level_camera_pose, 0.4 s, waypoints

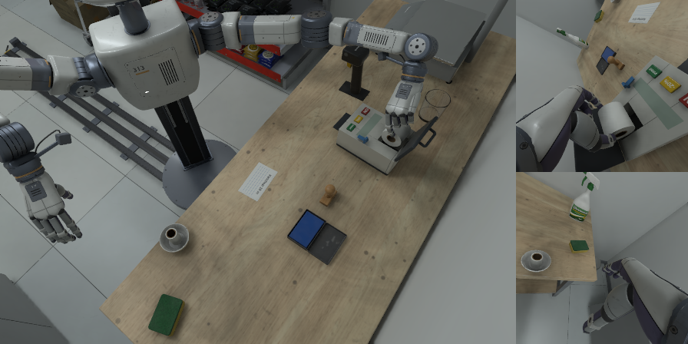R -525 765 332, 0 100 0, 40 0 -92, 96, tips 15 -12 123, 21 106 124, 4 106 125, -13 107 122, -28 104 102. L 353 845 621, 26 94 -22, 65 -1 76, 34, tips 16 -12 125, 16 -79 126, 6 -45 63, -10 -43 56, -22 -42 51. Base. Camera 1008, -7 87 49, 100 8 0
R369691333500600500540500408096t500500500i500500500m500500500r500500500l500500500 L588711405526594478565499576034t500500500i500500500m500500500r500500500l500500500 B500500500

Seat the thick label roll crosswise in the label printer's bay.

L588714405526594478566499576019t502469494i503529492
